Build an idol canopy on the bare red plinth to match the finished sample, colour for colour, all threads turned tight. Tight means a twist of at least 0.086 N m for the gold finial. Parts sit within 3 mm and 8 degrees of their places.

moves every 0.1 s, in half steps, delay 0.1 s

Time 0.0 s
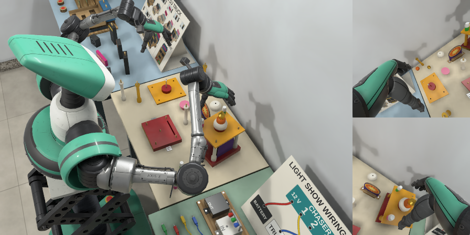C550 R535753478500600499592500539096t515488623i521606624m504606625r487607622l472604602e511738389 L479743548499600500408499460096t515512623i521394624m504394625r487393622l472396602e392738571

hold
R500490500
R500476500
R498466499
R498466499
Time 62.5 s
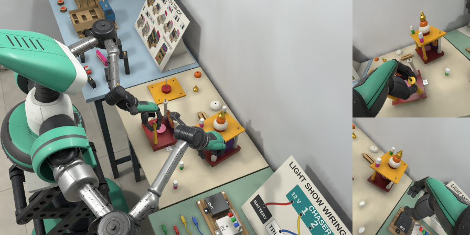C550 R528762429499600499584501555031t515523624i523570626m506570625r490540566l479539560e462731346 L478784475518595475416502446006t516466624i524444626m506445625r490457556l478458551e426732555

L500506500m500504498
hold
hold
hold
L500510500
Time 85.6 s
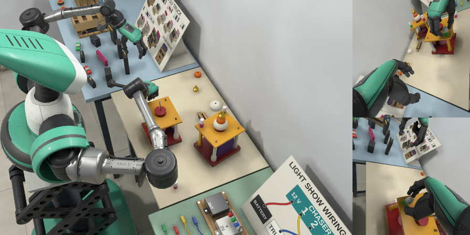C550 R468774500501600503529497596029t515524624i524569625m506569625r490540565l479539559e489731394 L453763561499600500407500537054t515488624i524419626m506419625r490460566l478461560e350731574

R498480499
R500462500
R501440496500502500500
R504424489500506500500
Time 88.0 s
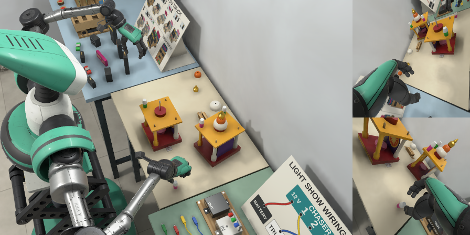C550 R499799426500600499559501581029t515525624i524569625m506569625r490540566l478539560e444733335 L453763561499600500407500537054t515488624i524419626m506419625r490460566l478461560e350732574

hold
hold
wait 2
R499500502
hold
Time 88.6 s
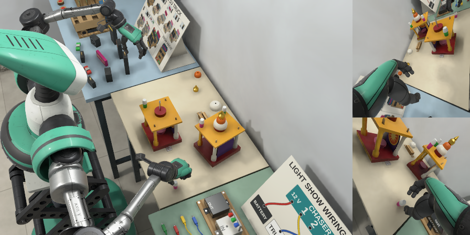C550 R499799426500600499559501580029t515525624i524569625m506569625r490540566l478539560e443733335 L453763561499600500407499537054t515488624i524419626m506419625r490460566l478461560e350732574

hold
R500498500
hold
R500504500
R500524500
R498542499502502501500
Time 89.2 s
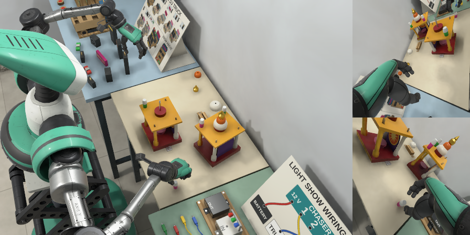C550 R499800426500600499559501580029t515525624i524569625m506569625r490540566l478539560e444733335 L453763561500600500407500537054t515488624i524419626m506419625r490460566l478461560e350732574

R498546499
R500538500500500500500
R500520500
hold
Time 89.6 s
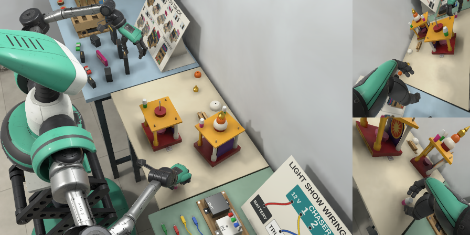C550 R499809426499600499560501580029t515525624i524569625m506569625r490540566l478539560e446734336 L453763561499600500407499537054t515488624i524419626m506419625r490460566l478461560e350732574

R498500499
hold
Rt500503500i500498500m500497500
Rt500505500i500495500m500495500
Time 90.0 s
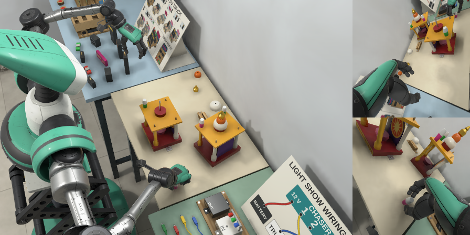C550 R499810426500600499560501580029t515525624i524569625m506569625r490540566l478539560e446734336 L453763561500600500407500537054t515488624i524419626m506419625r490460566l478461560e350732574

hold
Rt500504500i500495500m500495500
Rt500504500i500495500m500495500
Rt500504500i500495500m500495500
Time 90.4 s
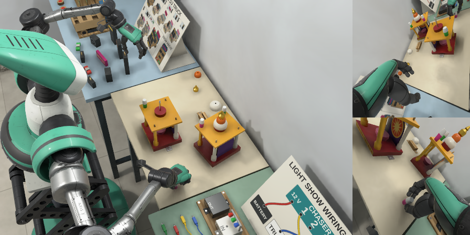C550 R499810426500600499560501580018t515530624i524564625m506563625r490540566l478539560e446734336 L453763561499600500407500537054t515488624i524419626m506419625r490460566l478461560e350732574

Rt500504500i500495500m500495500
Rt500499500i500499500m500495500
Rt500504499i499499499m500499499
Rt501509497i499497498m500498498r500500499l501500498
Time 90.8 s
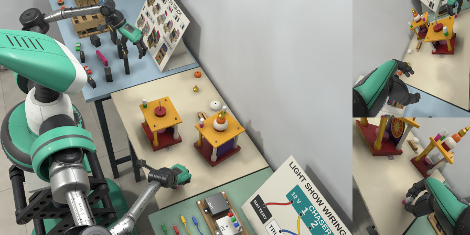C550 R499810426500600499560501580014t515530625i524560626m507558626r490540566l478539560e446734336 L453763561499600500407500537054t515488624i524419626m506419625r490460566l478461560e350732574

Rt501512497i499496499m500498498r500500497
Rt500509498l501500497
R500496500r500500497
R499478502500498500500t500507498i499495498r500500497l501500497
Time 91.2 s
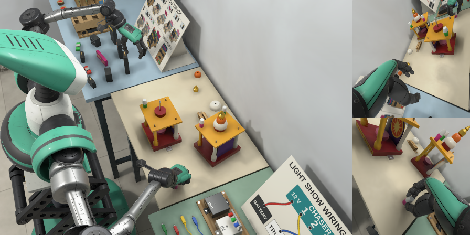C550 R499810426500600499560501580012t515533624i524561626m507560625r490540563l479539557e446734336 L453763561499600500407499537054t515488624i524419626m506419625r490460566l478461560e350732574

R499456504500496500500m499496498
R496436511500492500500r500500497l500500498
R493422521500490500500t501508498r500500497l500500498
R485420537500486500500t501509497l500500498
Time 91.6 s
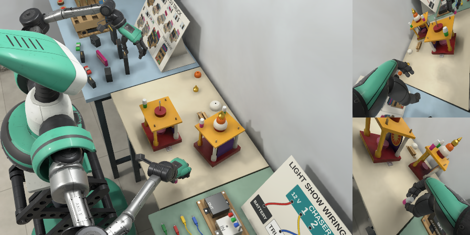C550 R498799428500600499556501583012t515533624i524560625m506559625r490540560l479539555e445733335 L453763561499600500407499537054t515488624i524419626m506419625r490460566l478461560e350732574

R479422554499486502500t501510497i499495499r500501498l500501498
R471432568499486502500t501511497m500496499
R469444576500486500500i499494498r500501499l500501499
R467452582502486501500r499501499l500501499e569498544
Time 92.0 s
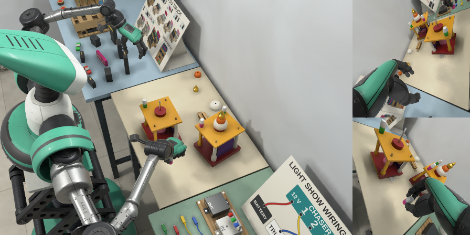C550 R493783440500600499547501588011t515533624i524561625m506559625r490541558l479540552e451733338 L453763561499600500407499537054t515488624i524419626m506419625r490460566l478461560e350732574

R465458585502484501500m500495498e573490556
R465460587500484500500
R463462586500486500500r500501499l500501499
R464462583502488501500
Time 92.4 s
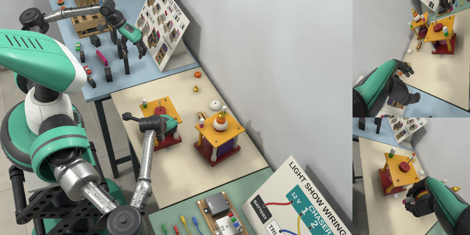C550 R485774459500600499537501593011t515533624i524560625m506559625r490541557l478541552e467732350 L453763561499600500407499537054t515488624i524419626m506419625r490460566l478461560e350731574

R469468574502488501500
R479484554500490500500
R486498533
R493502514503498499500e507494511
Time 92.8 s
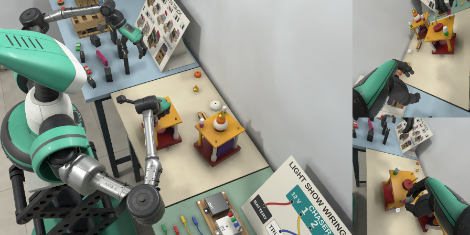C550 R480768473499600499530501595011t515533624i524560625m506559625r490542556l478542551e479731365 L453763561499600500407499537054t515488624i524419626m506419625r490460566l478461560e350731574

hold
hold
hold
R497502497
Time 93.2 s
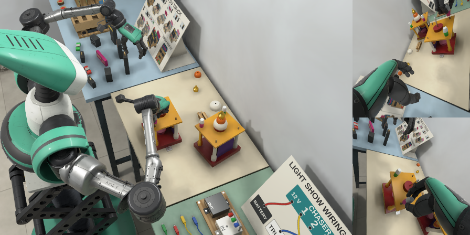C550 R479769474500600500529500596011t515533624i524560625m506559625r490542556l478542551e480730366 L453763561499600500407500537054t515488624i524419626m506419625r490460566l478461560e350732574

R496506494503500499500
R497508497
R498508499
R500510500
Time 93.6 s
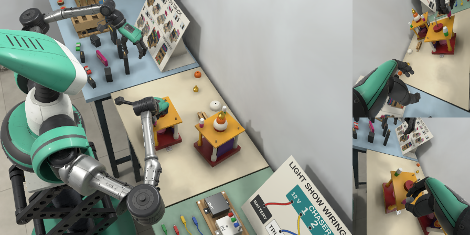C550 R478770474500600501529499596011t515533624i524560625m506559625r490542556l478542551e479731365 L453763561499600500407500537054t515488624i524419626m506419625r490460566l478461560e350732574

R500510500t500510497r500501500
R500506500
hold
hold
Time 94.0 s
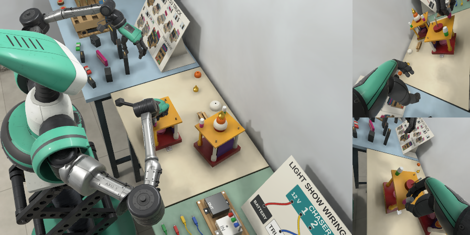C550 R478772474500600501529499596011t515533624i524560625m506559625r490543556l478542551e479731365 L453763561499600500407499537054t515488624i524419626m506419625r490460566l478461560e350732574

R500508500
R498516499
R498512499
hold
